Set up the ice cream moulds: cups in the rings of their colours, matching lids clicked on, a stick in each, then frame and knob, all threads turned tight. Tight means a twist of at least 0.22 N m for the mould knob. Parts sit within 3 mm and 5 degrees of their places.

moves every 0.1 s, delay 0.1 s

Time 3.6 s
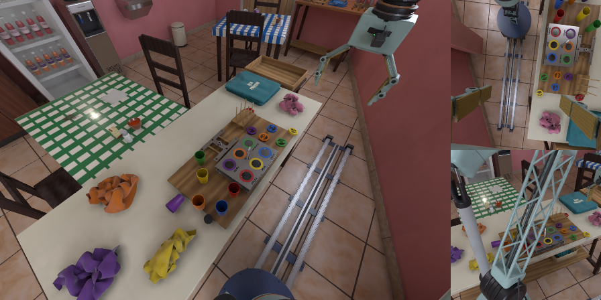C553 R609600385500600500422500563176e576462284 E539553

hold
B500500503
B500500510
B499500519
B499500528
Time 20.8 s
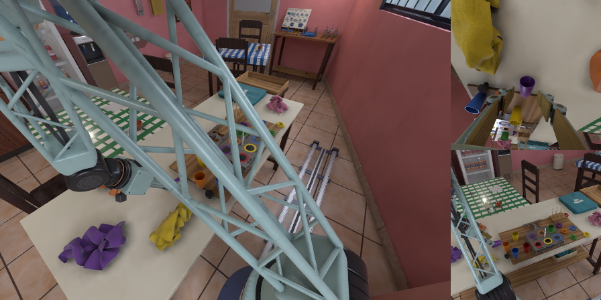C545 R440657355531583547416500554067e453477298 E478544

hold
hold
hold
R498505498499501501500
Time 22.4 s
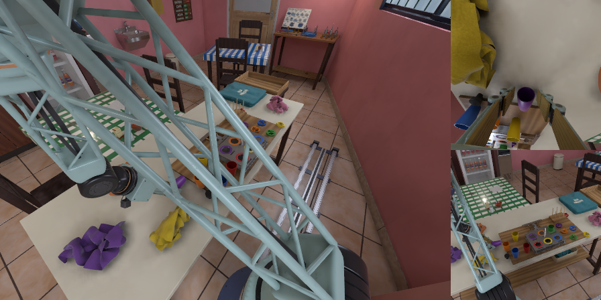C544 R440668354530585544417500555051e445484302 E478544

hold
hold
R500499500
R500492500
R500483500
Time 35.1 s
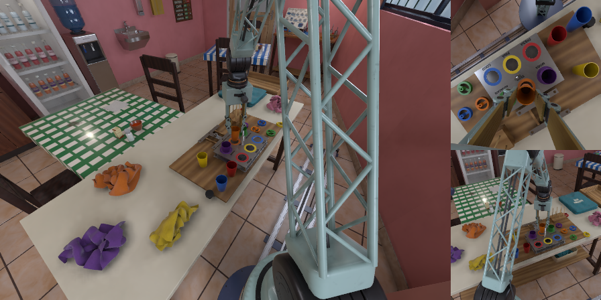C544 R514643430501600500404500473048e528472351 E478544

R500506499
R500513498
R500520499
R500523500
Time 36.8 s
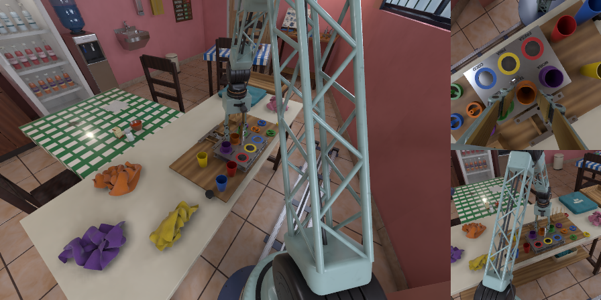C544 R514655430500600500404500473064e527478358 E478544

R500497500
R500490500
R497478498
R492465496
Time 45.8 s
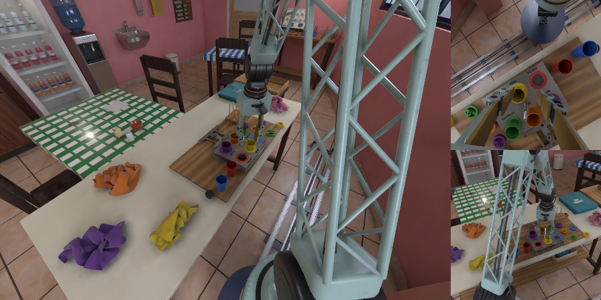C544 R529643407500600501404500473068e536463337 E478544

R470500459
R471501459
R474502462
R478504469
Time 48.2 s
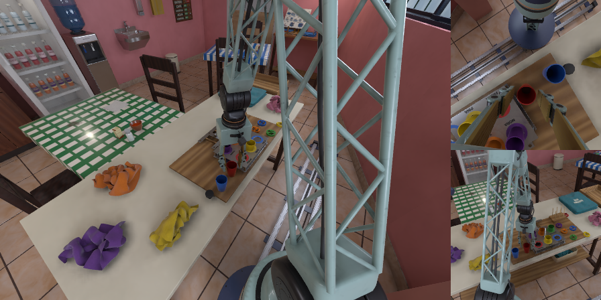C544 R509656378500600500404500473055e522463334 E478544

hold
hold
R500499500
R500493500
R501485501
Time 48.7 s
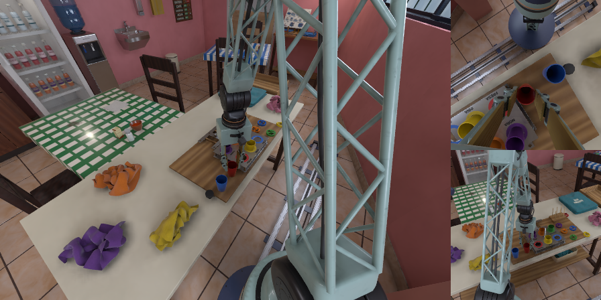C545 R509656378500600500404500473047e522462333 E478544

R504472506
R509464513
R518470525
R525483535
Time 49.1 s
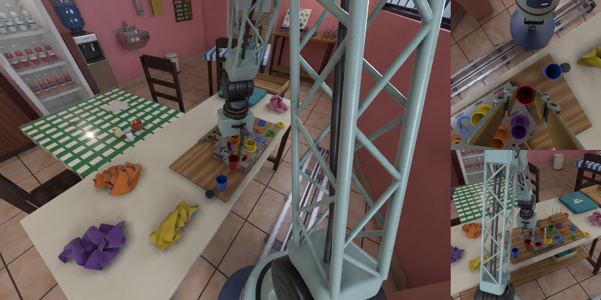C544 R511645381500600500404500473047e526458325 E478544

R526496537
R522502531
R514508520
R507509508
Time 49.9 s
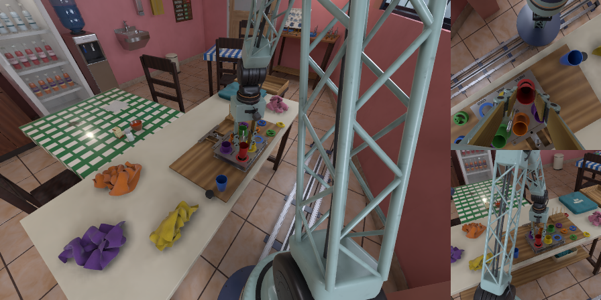C544 R523643398500600500404500473047e533461333 E478544

hold
R500506500
R501513500
R501521500
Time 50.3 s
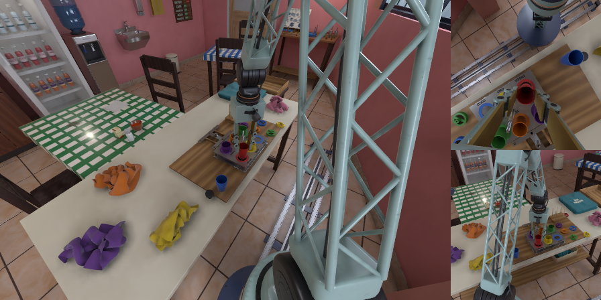C545 R523646398500600500404500473047e533462335 E478544

R500524500
R500520500
R500512500
R500505499
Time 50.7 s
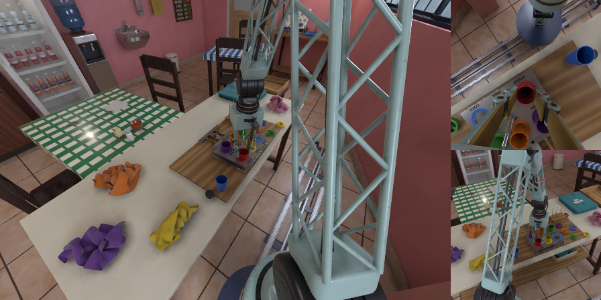C544 R523654398500600499404500473047e531466342 E478544

hold
hold
R500501500500500500517
hold
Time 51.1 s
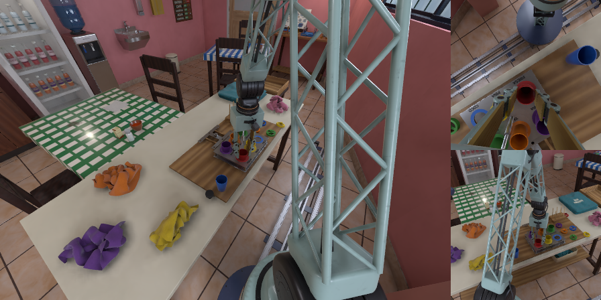C544 R523655398500600500404500473047e531466342 E478544

hold
hold
R500496500
R500489500
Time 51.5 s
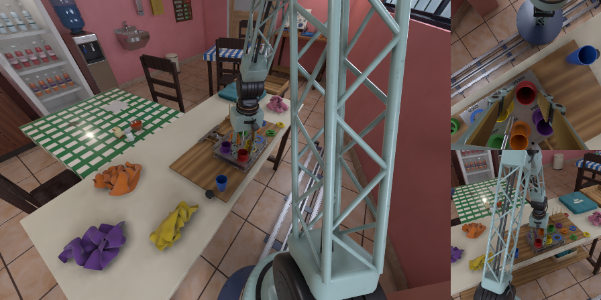C545 R523654398500600500404500473064e532466342 E478544

R497480496500500500504
R492470489
R485473478
R478486465
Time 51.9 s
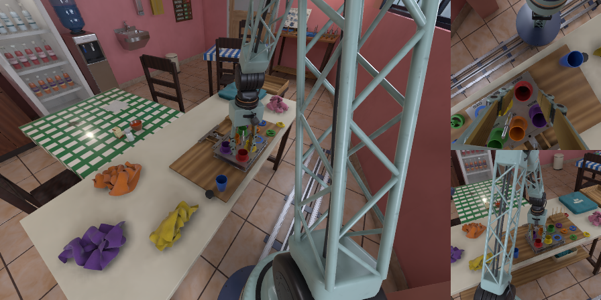C544 R519644393500600501404500473068e531459330 E478544

R473498458
R472501456
R472501456
R472501456
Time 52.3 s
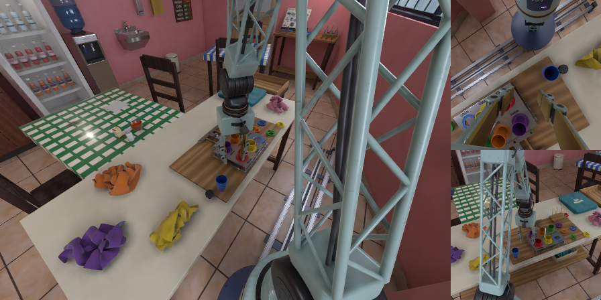C544 R509643376501600502404502473068e526456321 E478544

R475501459
R479504465
R485508476
R492510487
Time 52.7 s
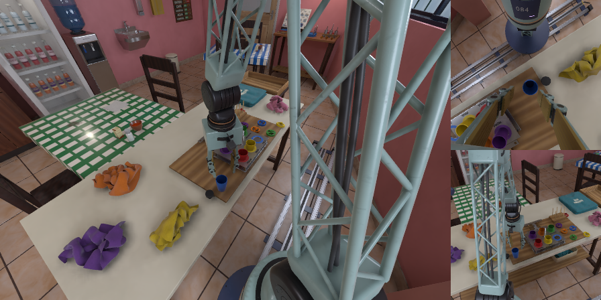C544 R498645359501600502404502473068e518453312 E478544

R498509495
R500504499
hold
hold
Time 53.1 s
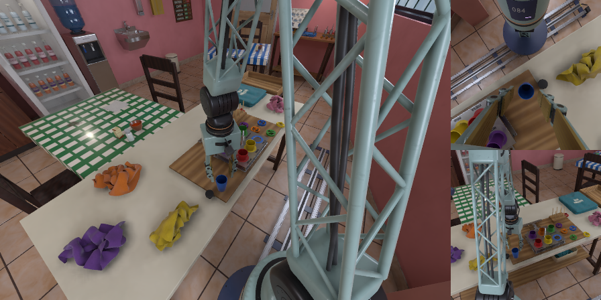C544 R497647358500600501404501473068e517454314 E478544

hold
hold
R500505500
R500511500
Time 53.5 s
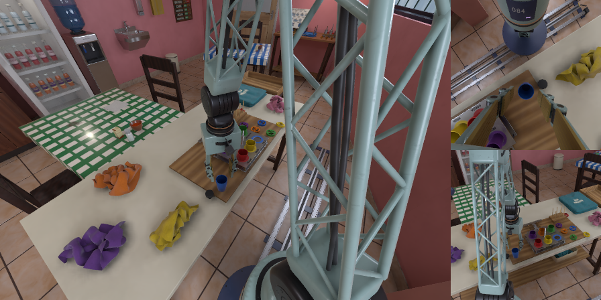C544 R497647358500600500404500473068e518454314 E478544

R500517500
R500519500
R499516501
R499509501
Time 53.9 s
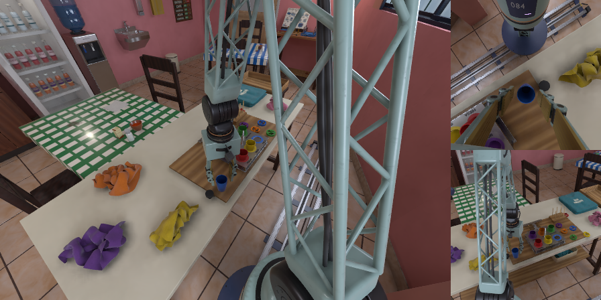C545 R497655358500600500404500473068e513459323 E478544

R500504499
hold
hold
R500499500500500500470
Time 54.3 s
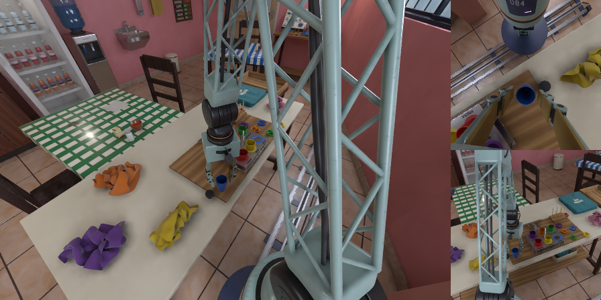C544 R497656358500600500404500473068e513460324 E478544

hold
hold
hold
hold
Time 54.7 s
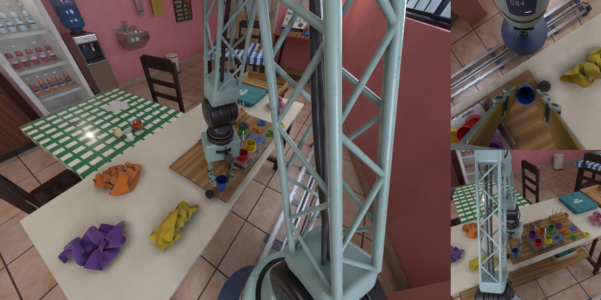C544 R497656358500600500404500473048e513460324 E478544

hold
R500499500
R500493500
R501485502
R506473508
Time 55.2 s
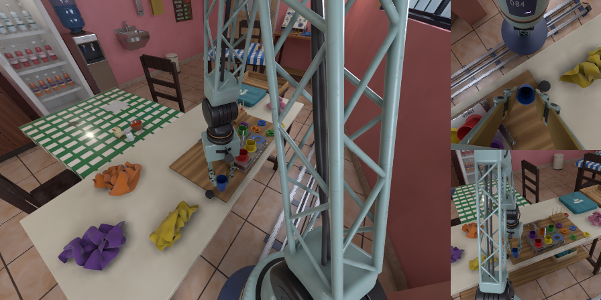C545 R497654358500600500404500473047e515458321 E478544

R511465517
R518466526499500500500
R523473536
R527480541
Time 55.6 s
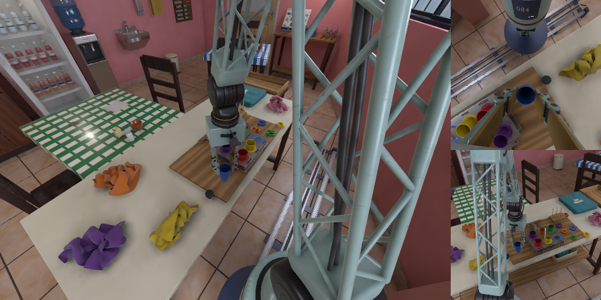C544 R503640367498600500404498473047e526453312 E478544

R529485543
R529491544
R529493544
R530495545
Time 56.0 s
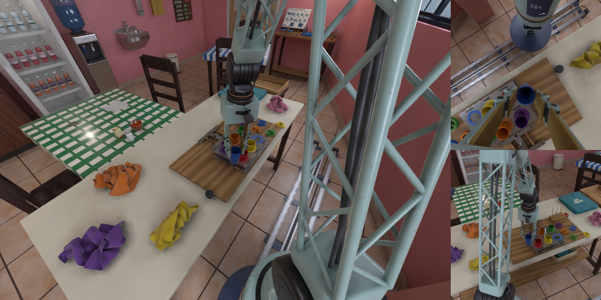C544 R515634385498600498404497473047e532455319 E478544

R531496545
R530498545
R530499545
R530501545
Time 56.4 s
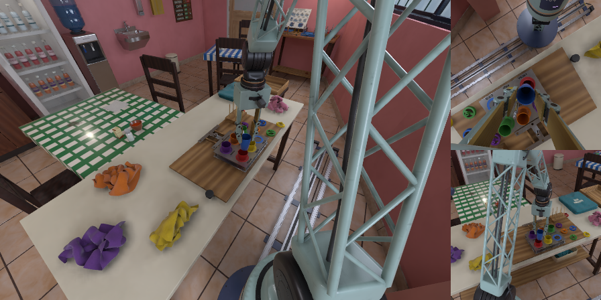C544 R528631405498600498404498473047e538459330 E478544

R530503544
R529508544
R528513542
R523520534
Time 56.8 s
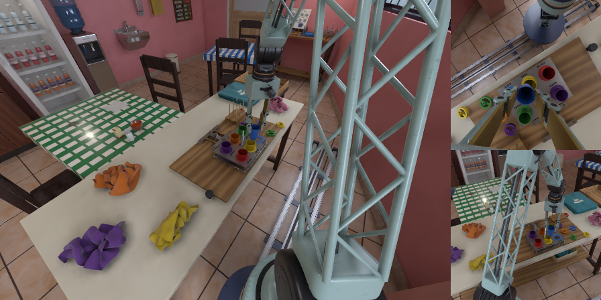C544 R541633424499600498404498473047e544467344 E478544

R516524524
R508522513
R503516504
R501508500
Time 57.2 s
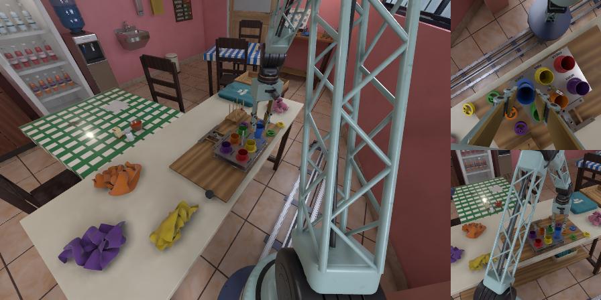C545 R546642433499600499404499473047e546473352 E478544

hold
hold
hold
hold
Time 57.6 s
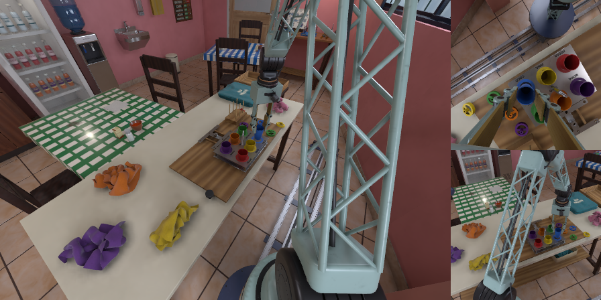C544 R547644433500600500404500473047e546473352 E478544

R500506500
R500513499
R500521500
R500523500
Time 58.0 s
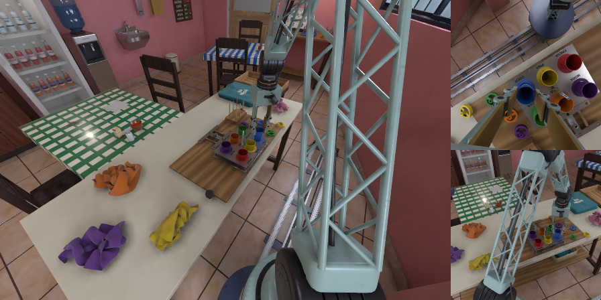C544 R547649433500600500404500473047e546475356 E478544

R500520500
R500513500
R500505499
hold
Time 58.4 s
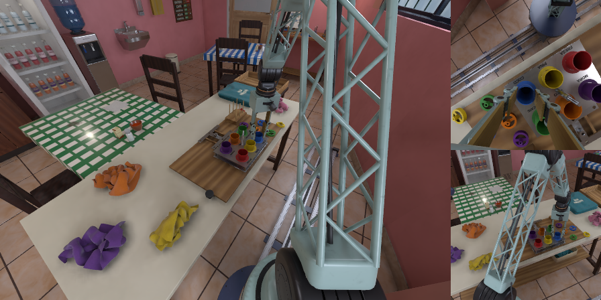C544 R547655433500600500404500473047e546478359 E478544

hold
hold
R500502500499500500516
hold
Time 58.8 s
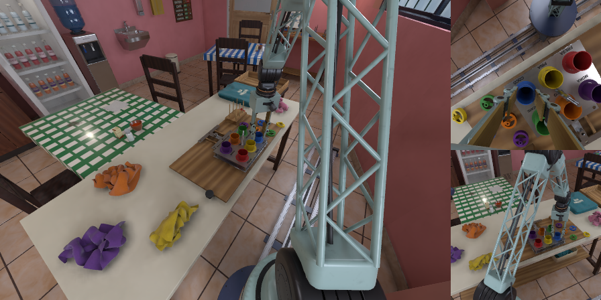C544 R547655433500600500404500473049e546478359 E478544

R500501500500500500500
hold
R500496500
R500490500
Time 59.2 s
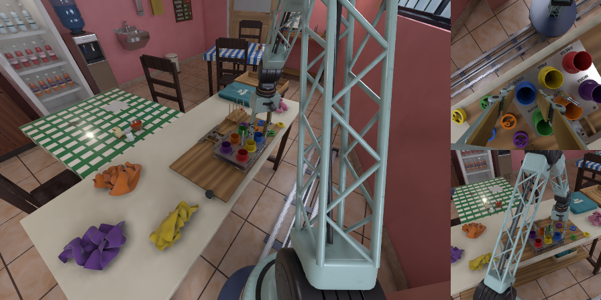C545 R547655432500600500404500473063e546478359 E478544

R501481505500500500466
R501472515
R502478528
R503497539
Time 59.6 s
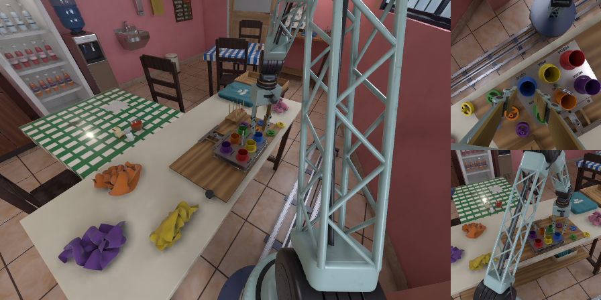C544 R547645439500600500404500473036e546476357 E478544

R504515547
R504522548
R503523542
R502523535
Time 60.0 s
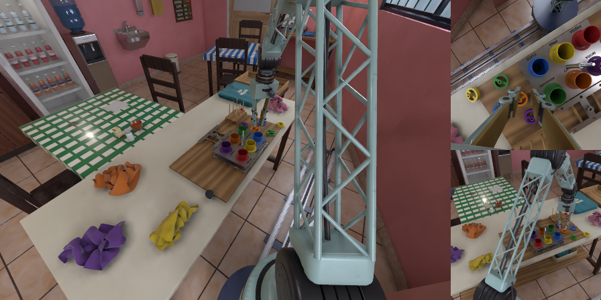C545 R549651456500600498404499473029e547486368 E478544

R501520525
R501516513
R500509504
R500504501
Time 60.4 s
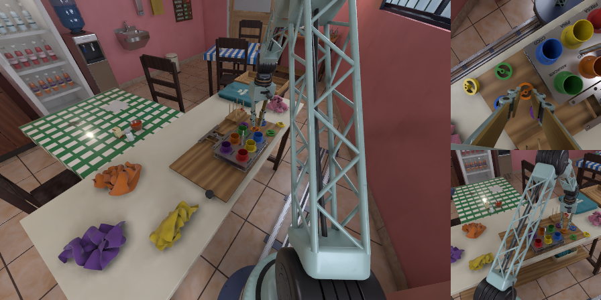C544 R549659465500600498404499473029e547496379 E478544

hold
R500500500
hold
hold
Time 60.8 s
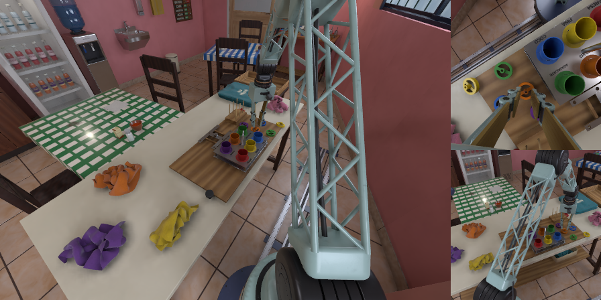C544 R549659465500600500404500473029e547496378 E478544

hold
R500505500
R499510501
R499515501
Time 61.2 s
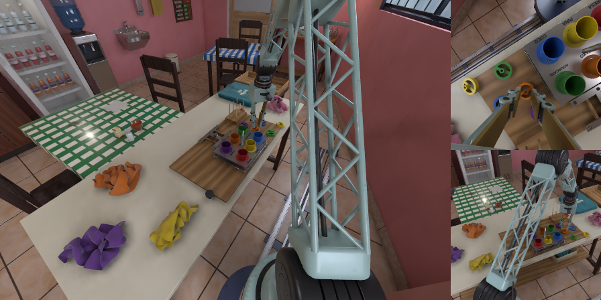C544 R549661466500600500404500473030e547496379 E478544

R500516501
R500513500
R500509500
hold
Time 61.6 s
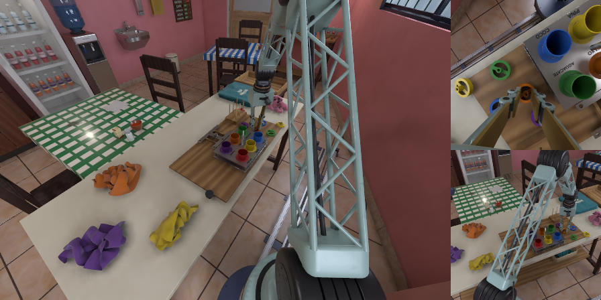C544 R549667466500600500404500473029e547500382 E478544

R500504500
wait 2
R500504500500500500490
R500504500500500500490
R500504500500500500490
